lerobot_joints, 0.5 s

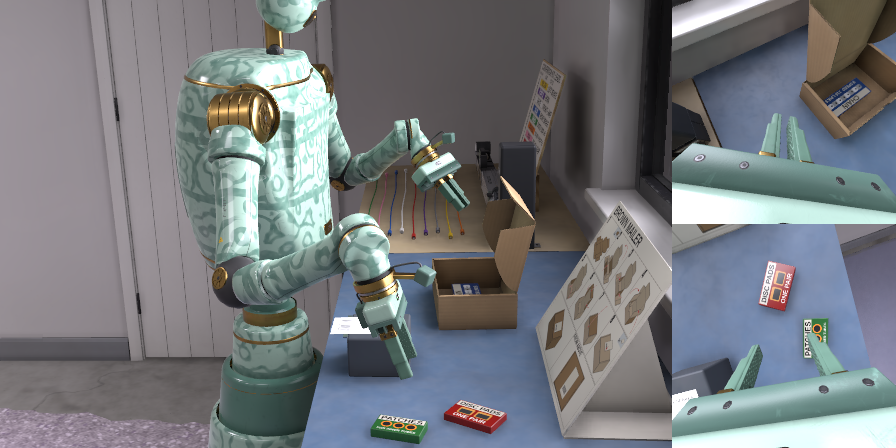R joints 9 31 28 102 80 -125 23, 409 -509 99, 33 2 -94, 7 -100 0, 64. L joints 6 36 -15 139 57 -95 32, 418 203 169, 64 -27 -72, -54 -83 -17, 10. Torso joints 382. Base. Camera 638 -1770 702, -25 93 -28, 97 24 -4
{"right_j1.pos": 8.7, "right_j2.pos": 30.8, "right_j3.pos": 28.1, "right_j4.pos": 102.1, "right_j5.pos": 79.6, "right_j6.pos": -124.7, "right_j7.pos": 23.0, "right_grip.pos": 58, "left_j1.pos": 6.0, "left_j2.pos": 36.3, "left_j3.pos": -14.8, "left_j4.pos": 139.4, "left_j5.pos": 57.2, "left_j6.pos": -95.4, "left_j7.pos": 32.4, "left_grip.pos": 9, "t1.pos": 381.7, "forward.pos": 0.0, "left.pos": 0.0, "turn_left.pos": 0.0}

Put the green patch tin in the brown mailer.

{"right_j1.pos": 10.8, "right_j2.pos": 33.2, "right_j3.pos": 31.2, "right_j4.pos": 94.6, "right_j5.pos": 75.3, "right_j6.pos": -121.8, "right_j7.pos": 24.3, "right_grip.pos": 58, "left_j1.pos": 6.0, "left_j2.pos": 36.2, "left_j3.pos": -14.9, "left_j4.pos": 139.3, "left_j5.pos": 57.1, "left_j6.pos": -95.4, "left_j7.pos": 32.4, "left_grip.pos": 9, "t1.pos": 381.9, "forward.pos": 0.0, "left.pos": 0.0, "turn_left.pos": 0.0}
